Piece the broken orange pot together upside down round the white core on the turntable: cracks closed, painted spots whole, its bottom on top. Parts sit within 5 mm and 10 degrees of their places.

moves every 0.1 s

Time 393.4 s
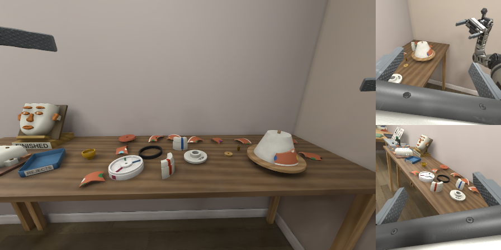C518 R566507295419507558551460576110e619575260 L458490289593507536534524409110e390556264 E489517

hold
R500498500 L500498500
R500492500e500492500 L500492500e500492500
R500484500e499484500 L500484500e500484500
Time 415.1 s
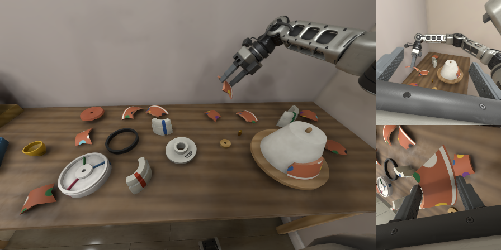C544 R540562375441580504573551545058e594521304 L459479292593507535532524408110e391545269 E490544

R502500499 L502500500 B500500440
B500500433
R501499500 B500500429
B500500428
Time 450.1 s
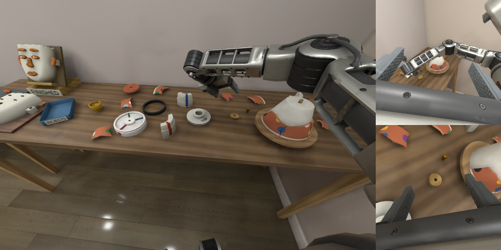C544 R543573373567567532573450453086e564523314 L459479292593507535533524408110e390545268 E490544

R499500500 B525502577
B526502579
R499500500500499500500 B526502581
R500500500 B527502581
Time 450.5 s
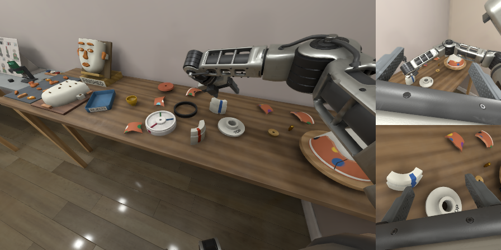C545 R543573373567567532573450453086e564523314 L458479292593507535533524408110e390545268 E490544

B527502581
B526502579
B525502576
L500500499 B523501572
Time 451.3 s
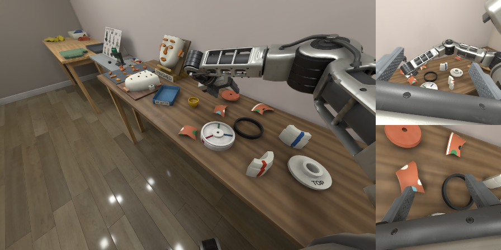C545 R543574373567567532573450453086e565523314 L458479292593507535533524408110e390545268 E490544

R501500499 B512501539
L501500500 B510500530
B507500521
R502500500 B504500511
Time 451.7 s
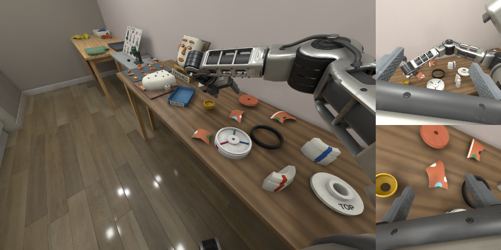C545 R543574373567567532573450453086e565523314 L459479292593507535532524408110e390545268 E490544

R502499500500501500500
hold
R500500500 L501500500
hold
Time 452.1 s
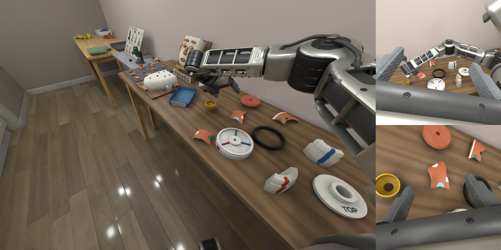C544 R544573373567567531572450453086e565523314 L459479292593507535532524408110e390545268 E490544

hold
hold
R509504500500501505500
R518509500500503511500
R524511500501504515500
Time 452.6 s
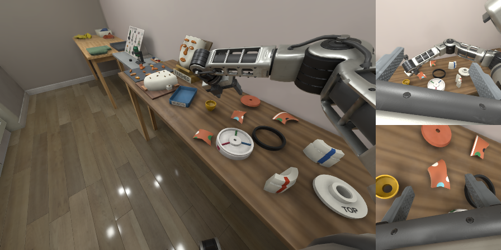C544 R548575373562572530575456451086e570524313 L459479292593507535532524408110e391545268 E490544

R525511501501504516500
R524512500500504517500
R520512500500504517500
R514511500501504515500
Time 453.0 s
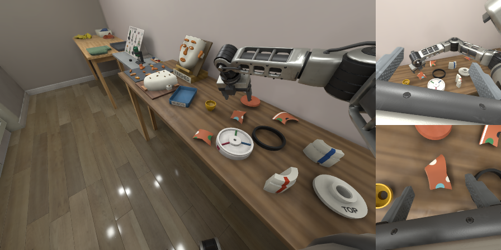C544 R558580373544585527580476446086e585526309 L459479292593507535532524408110e390545268 E490544

R509509500501503511500
R504505500500501506500
hold
hold
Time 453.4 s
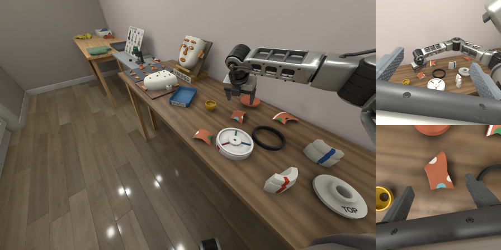C544 R560583373535590527581485444086e590528306 L459479292593507535532524408110e390545268 E490544

R502510502496500501482
R503520505492501502500
R503524506489501503500
R503522506487500504500
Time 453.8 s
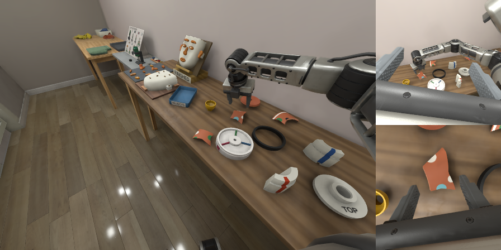C544 R561588374534592519581482444068e586531308 L459479292593507535532524408110e390545268 E490544

R504522505486499504500
R504522503486500504500
R504521501489500504500
R504519500492500503500
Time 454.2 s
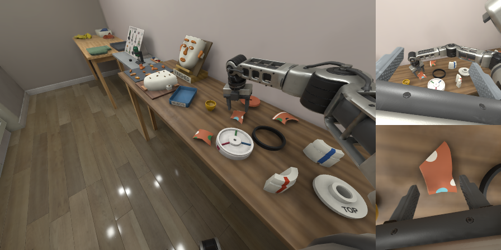C544 R563599376527596498583476449068e577536312 L459479292593507535533524408110e390545268 E490544

R505516500
R504512500499500500500
R503508500
R501505500
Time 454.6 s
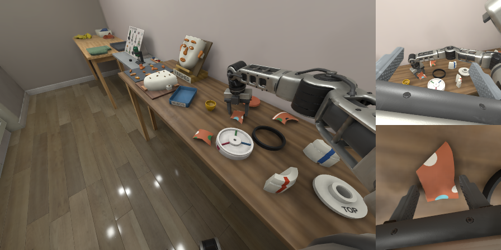C544 R564604376526596494583475450068e574539312 L459479292593507535532524408110e390545268 E490544

hold
hold
hold
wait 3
R501500499
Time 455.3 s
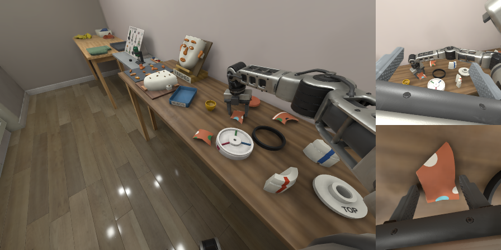C544 R564605376526596495583475450068e575539312 L459479292593507535532524408110e390545268 E490544

hold
hold
hold
R500500501500500500496
hold
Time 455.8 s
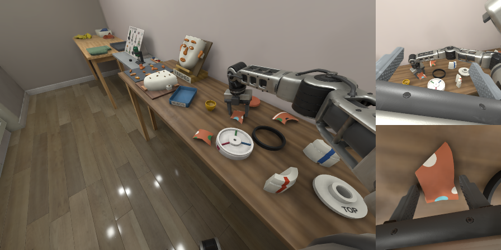C544 R565605376526596495583475450068e575539312 L459479292593507535532524408110e390545268 E490544

R499500500
hold
hold
R501500500500500500496
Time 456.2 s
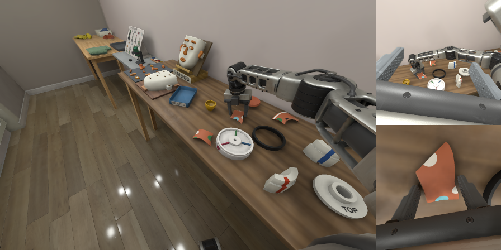C544 R564605376526596495583475450064e575539312 L459479292593507535532524408110e390545268 E490544

hold
R500500500500500500496
hold
R500500500500500500496
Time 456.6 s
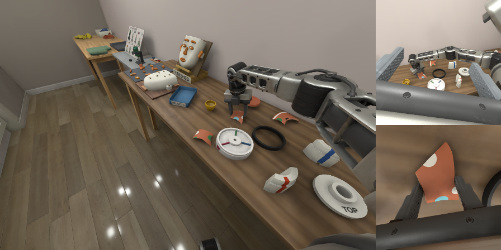C544 R565605376526596495583475450056e575539312 L459479292593507535532524408110e390545268 E490544

hold
R500500500500500500496
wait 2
R500498500
R500494500
R500486500
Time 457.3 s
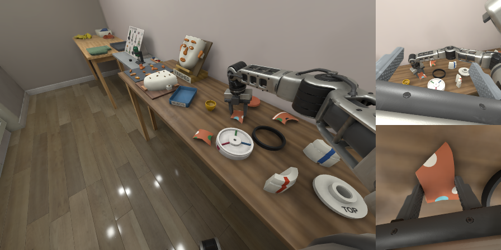C544 R565604376526596495583475450054e575539312 L459479292593507535532524408110e390545268 E490544

R500476500
R500470500
R500470500
R500478500
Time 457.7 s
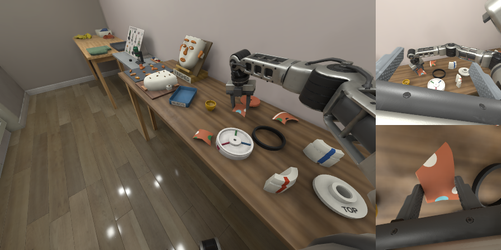C544 R565594376526596495583475450054e577533312 L459479292593507535532524408110e390545268 E490544

R500489500
hold
hold
hold
R498486500502500504500
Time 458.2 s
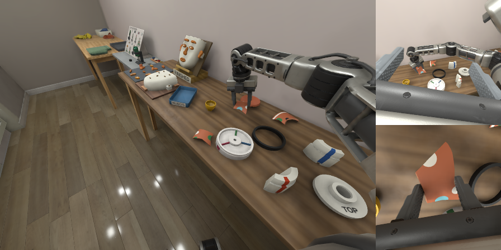C544 R565590376526596495583475450054e577532312 L459479292593507535532524408110e390545268 E490544

R497472500504500509500
R496461500506500513500
R495458500506500515500
R494457501507500515500
